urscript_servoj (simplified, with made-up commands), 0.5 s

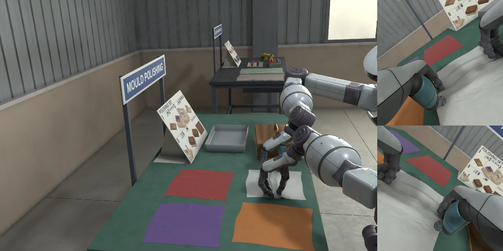R joints 136 33 -101 130 57 -85 99, 617 15 21, -1 0 -100, 100 2 -1, 18, tips 22 39 154, 30 84 155, 6 70 155. L joints 115 68 -80 137 52 -81 72, 617 221 21, 1 0 -100, -100 -2 -1, 14, tips 21 -38 153, 30 -74 156, 6 -71 155. Torso joints 293. Base. Camera 627 1549 733, 22 -92 -31, -98 -21 -6
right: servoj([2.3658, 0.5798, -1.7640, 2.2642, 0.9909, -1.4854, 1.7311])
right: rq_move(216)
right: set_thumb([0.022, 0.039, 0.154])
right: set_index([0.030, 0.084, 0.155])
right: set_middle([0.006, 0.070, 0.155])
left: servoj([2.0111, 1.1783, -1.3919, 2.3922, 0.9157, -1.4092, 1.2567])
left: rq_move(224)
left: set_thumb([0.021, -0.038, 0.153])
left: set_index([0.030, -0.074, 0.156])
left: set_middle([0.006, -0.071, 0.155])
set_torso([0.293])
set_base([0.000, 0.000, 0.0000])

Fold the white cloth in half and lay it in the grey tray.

right: servoj([2.3613, 0.5788, -1.7695, 2.2606, 0.9825, -1.4829, 1.7299])
right: rq_move(255)
right: set_thumb([0.022, 0.050, 0.153])
right: set_middle([0.006, 0.061, 0.154])
left: servoj([2.0061, 1.1763, -1.3963, 2.3891, 0.9130, -1.4077, 1.2555])
left: rq_move(255)
left: set_thumb([0.021, -0.048, 0.154])
left: set_index([0.030, -0.073, 0.155])
left: set_middle([0.006, -0.061, 0.155])
set_base([0.000, 0.000, -0.0001])
